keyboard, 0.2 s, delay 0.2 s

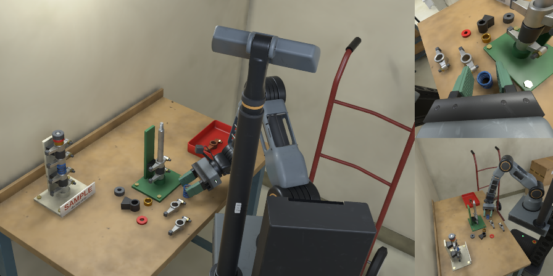R 27 1161 1312, -81 42 -41, -45 1 89, 46. Base. Camera 1202, 5 59 81, 100 -8 0

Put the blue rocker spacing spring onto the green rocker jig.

> r1 x40
